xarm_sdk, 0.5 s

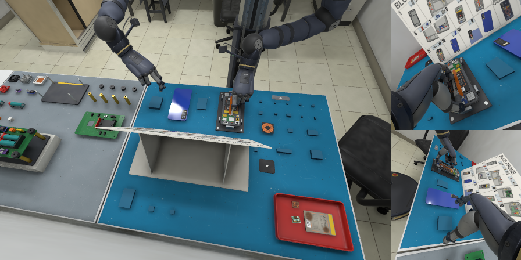R 353 -332 113, 0 1 -100, 29 96 1, 94, tips 15 -8 124, 24 101 126, 6 102 125, -10 40 66, -21 39 60. L 308 -8 28, 9 -13 -99, -99 -12 -7, 28, tips 16 -17 107, 16 -77 108, 6 -44 74, -10 -41 66, -22 -39 59. Base. Camera 803 6 649, -46 -18 -87, -27 96 -5
right.set_servo_cartesian([352.6, -331.6, 113.0, 179.6, -0.1, 162.8])
right.set_gripper_position(836)
right.move_thumb(14.6, -8.1, 124.2)
right.move_index(23.8, 101.0, 125.6)
right.move_middle(6.1, 101.7, 125.5)
right.move_ring(-9.8, 40.5, 66.0)
right.move_little(-21.5, 38.7, 59.7)
left.set_servo_cartesian([307.6, -7.8, 27.9, -175.8, -7.8, -83.9])
left.set_gripper_position(250)
left.move_thumb(16.1, -17.0, 106.8)
left.move_index(16.0, -76.7, 107.9)
left.move_middle(5.9, -43.8, 74.2)
left.move_ring(-9.6, -40.6, 66.4)
left.move_little(-21.5, -39.3, 59.2)
base.move(0.0, 0.0, 0.0)

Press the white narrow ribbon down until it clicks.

right.set_gripper_position(837)
right.move_thumb(14.6, -8.7, 124.0)
right.move_index(23.8, 101.1, 125.8)
right.move_ring(-9.8, 40.5, 66.2)
right.move_little(-21.3, 38.7, 59.7)
left.set_servo_cartesian([323.4, 1.7, 29.8, -179.1, -2.0, -89.6])
left.move_thumb(15.8, -16.7, 106.8)
left.move_index(15.9, -76.5, 107.8)
left.move_middle(5.9, -43.8, 74.3)
left.move_ring(-9.6, -40.6, 66.6)
left.move_little(-21.2, -39.4, 58.9)
